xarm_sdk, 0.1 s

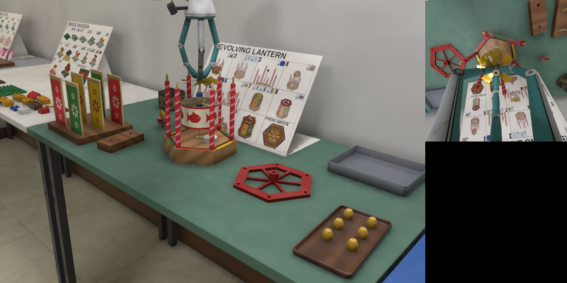R 508 -498 225, 1 0 -100, 89 46 1, 12, tips 0 -12 199, 11 6 199, -11 6 199. Base. Camera -477 -921 448, 87 34 -36, 37 -93 1
arm.set_servo_cartesian([507.8, -498.0, 224.6, 179.6, 0.0, 117.1])
arm.set_gripper_position(59)
arm.move_thumb(0.0, -12.4, 199.0)
arm.move_index(10.8, 6.2, 199.0)
arm.move_middle(-11.1, 6.0, 199.0)
base.move(0.0, 0.0, 0.0)

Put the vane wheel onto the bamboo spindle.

arm.set_servo_cartesian([507.2, -497.7, 203.0, 179.6, -0.1, 117.1])
arm.set_gripper_position(0)
arm.move_thumb(0.0, -7.7, 197.5)
arm.move_index(4.1, 2.3, 196.3)
arm.move_middle(-4.9, 2.6, 197.0)
base.move(0.0, -0.2, 0.0)
